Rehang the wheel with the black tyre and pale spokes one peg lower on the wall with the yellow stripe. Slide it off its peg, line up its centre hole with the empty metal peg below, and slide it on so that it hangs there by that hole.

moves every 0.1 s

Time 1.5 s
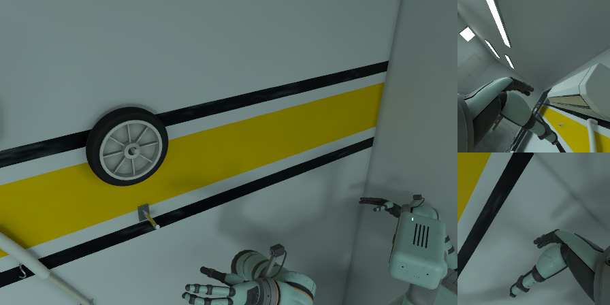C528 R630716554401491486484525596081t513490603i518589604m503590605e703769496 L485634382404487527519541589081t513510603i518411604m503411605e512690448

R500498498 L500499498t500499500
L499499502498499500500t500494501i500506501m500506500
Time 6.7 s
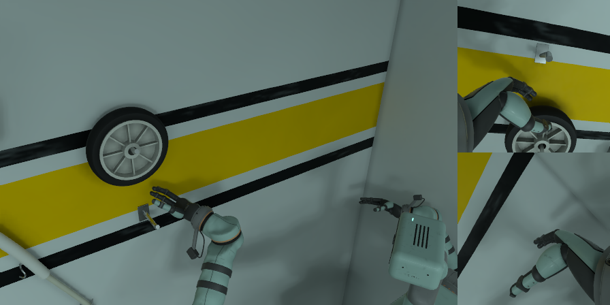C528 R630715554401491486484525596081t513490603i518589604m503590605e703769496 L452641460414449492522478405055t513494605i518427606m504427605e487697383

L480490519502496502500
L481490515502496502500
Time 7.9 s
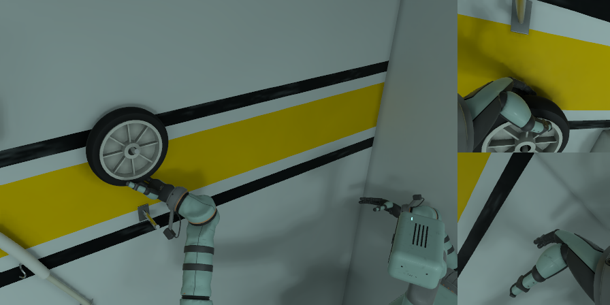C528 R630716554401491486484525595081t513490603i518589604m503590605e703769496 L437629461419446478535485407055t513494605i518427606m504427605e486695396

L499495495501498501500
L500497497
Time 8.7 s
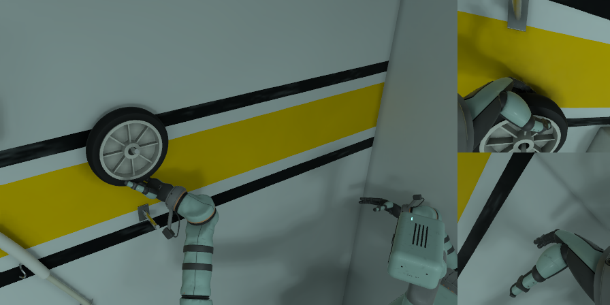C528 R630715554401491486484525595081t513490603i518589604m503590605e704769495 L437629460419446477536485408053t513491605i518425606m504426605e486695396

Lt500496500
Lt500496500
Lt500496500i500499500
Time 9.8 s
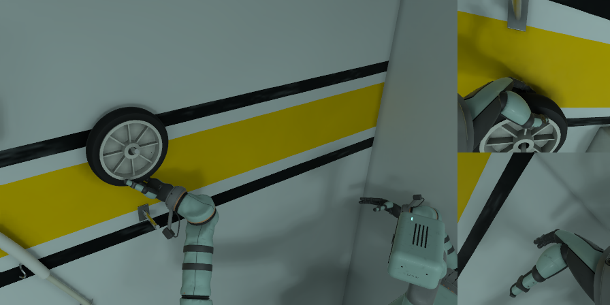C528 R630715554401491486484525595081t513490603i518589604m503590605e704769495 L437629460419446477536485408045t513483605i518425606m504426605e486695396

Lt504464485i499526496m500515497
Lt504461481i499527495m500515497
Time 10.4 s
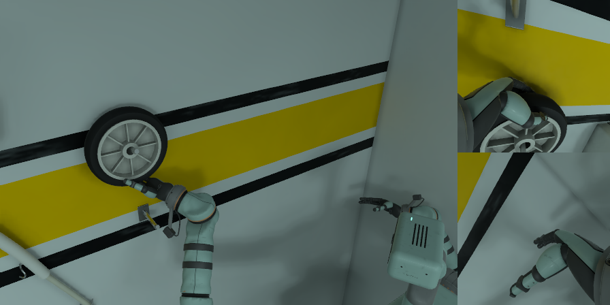C528 R630715554401491486484525595081t513490603i518589604m503590605e704769495 L437628460420446475539484409037t514480604i518431605m504431605e487694398

L503494496499497499500t503462482i499523495m500514497
Lt504459479i499526494m500516496
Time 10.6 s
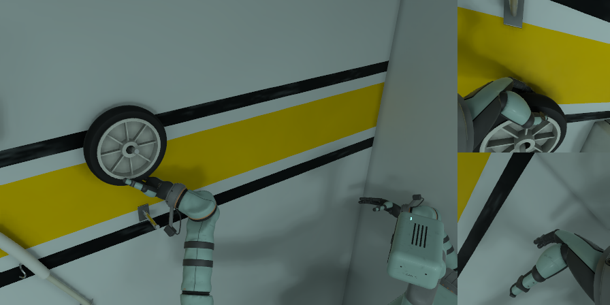C528 R630715554401491486484525595081t513490603i518589604m503590605e704769495 L437627459420446473541483411037t514480604i518431605m504431605e487694398

L502496498
Lt503459479
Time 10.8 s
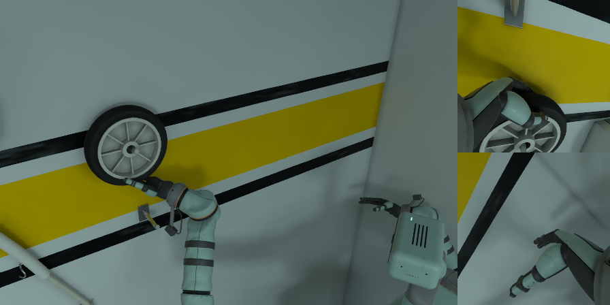C528 R630715554401491486484525596081t513490603i518589604m503590605e704769495 L437627459420446473542483411036t514480604i518431605m504431605e487694399

hold
L503497497500500499500
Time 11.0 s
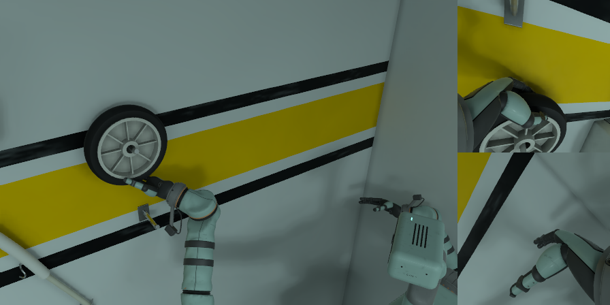C528 R630715554401491486484525596081t513490603i518589604m503590605e704769495 L437627459420446473542483411036t514480604i518431605m504431605e487694399

L506497494499500499500
L509496491498500499500
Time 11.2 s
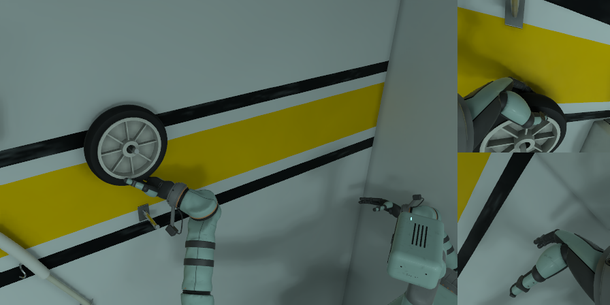C528 R630715554401491486484525595081t513490603i518589604m503590605e704769495 L438627458420447474541482411036t514480604i518431605m504431605e487693398

L511496489498500498500
L511496488498500498500
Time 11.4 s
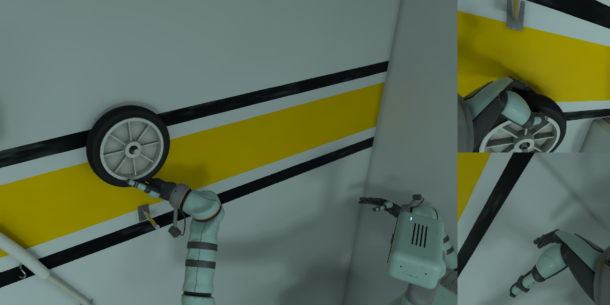C528 R630715554401491486484525595081t513490603i518589604m503590605e704769495 L440627456419447475541479411036t514480604i518431605m504431605e487693396

L509496488
L508496488
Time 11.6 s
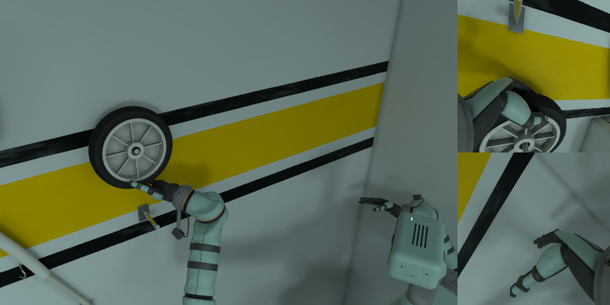C528 R630715554401491486484525596081t513490603i518589604m503590605e704769495 L442626454418447476541478411036t514480604i518431605m504431605e487693394

L508495488
L508495489500500500500
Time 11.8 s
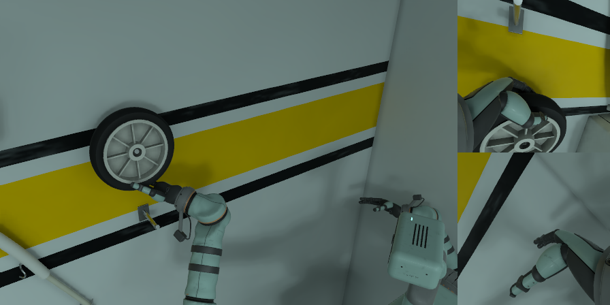C528 R630715554401491486484525595081t513490603i518589604m503590605e704769495 L443626452418447476541478411036t514480604i518431605m504431605e487693392

L508495488
L509495488
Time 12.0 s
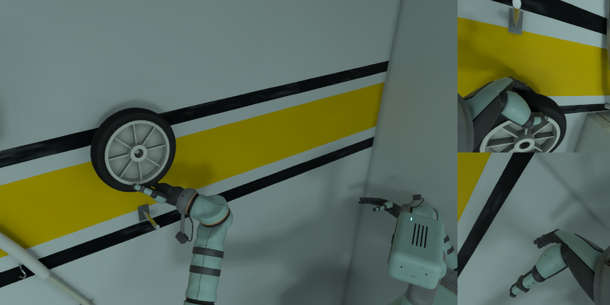C528 R630715554401491486484525595081t513490603i518589604m503590605e704769495 L444626449418447476541477412036t514480604i518431605m504431605e487693390

L509495487
L509495487
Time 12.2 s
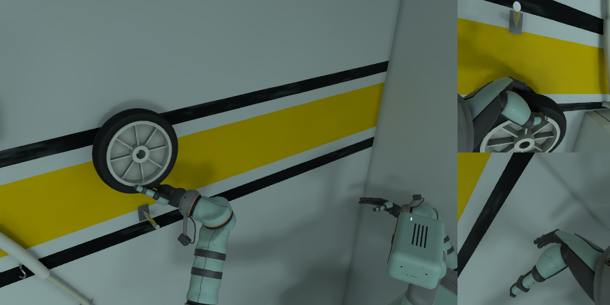C528 R630715554401491486484525595081t513490603i518589604m503590605e704769495 L446625447418447476541477412036t513480604i518431605m504431605e488692388

L508495488
L508495487
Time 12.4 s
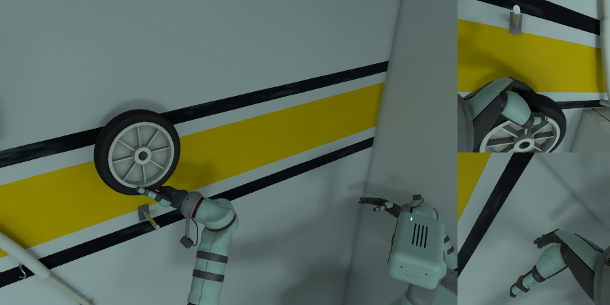C528 R630715554401491486484525596081t513490603i518589604m503590605e704769495 L448625444418447476541477412036t513480604i518431605m504431605e488692386

L509496487
L510497486
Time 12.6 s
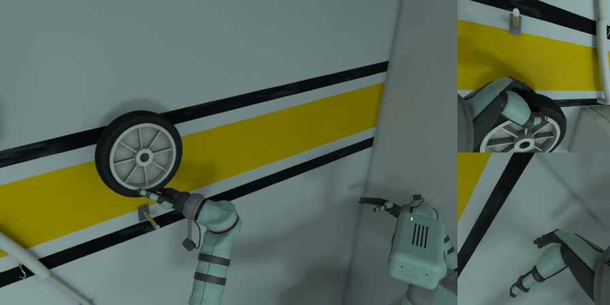C528 R630715554401491486484525596081t513490603i518589604m503590605e704769495 L449624442419447476541477412036t513480604i518431605m504431605e488692384

L510498484500500500500
L511505483500500501500
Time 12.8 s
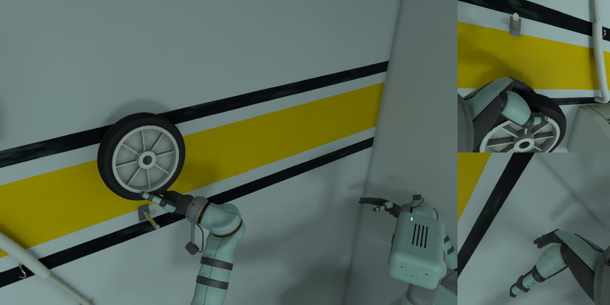C528 R630715554401491486484525595081t513490603i518589604m503590605e704769496 L451625439419447476541477412036t513480604i518431605m504431605e489692381

L511515485499500502500e508501468
L509525490499500502500e512500462
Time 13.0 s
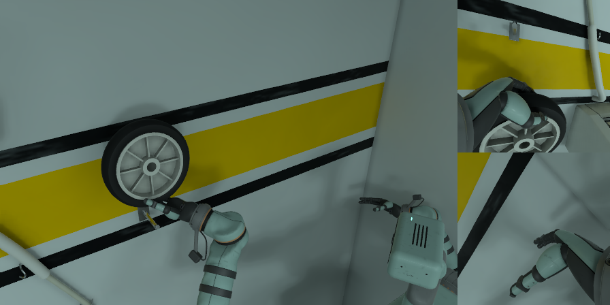C528 R630715554401491486484525595081t513490603i518589604m503590605e704769496 L453628436419445477541477412036t513480604i518431605m504431605e491692373

L507533494499500502500e514500464
L506539497499500502500
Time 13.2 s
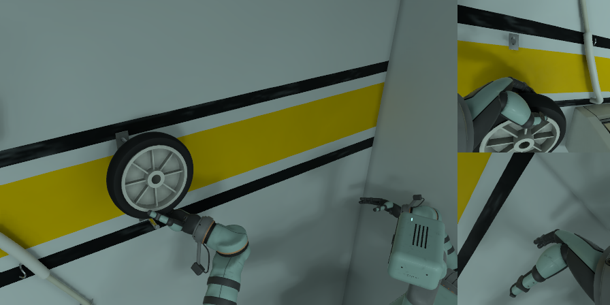C528 R630715554401491486484525596081t513490603i518589604m503590605e704769496 L455636435420444477541477412036t513480604i518431605m504431605e494692365

L505541500
L505541502500500501500
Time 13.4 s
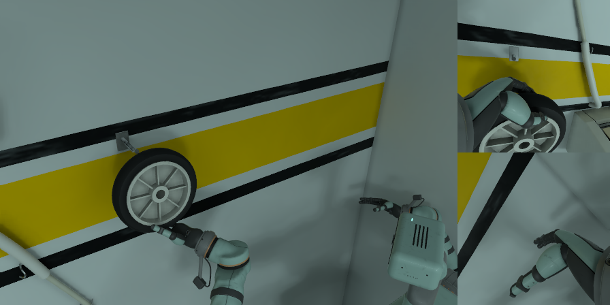C528 R630715554401491486484525596081t513490603i518589604m503590605e703769496 L456646435421442478542477412036t513480604i518431605m504431605e498691359

L504541502499500501500
L504541502499500501500
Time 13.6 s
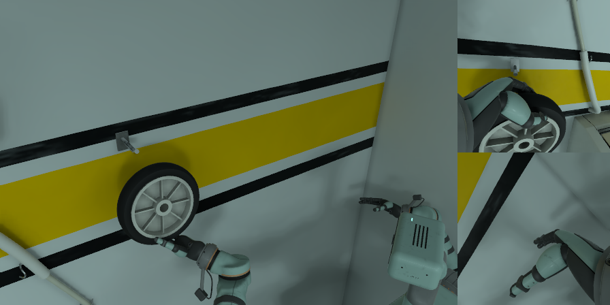C528 R630715554401491486484525596081t513490603i518589604m503590605e703769496 L457656435422441479542476412036t513480604i518431605m504431605e501690355

L504541503
L503539504500500501500
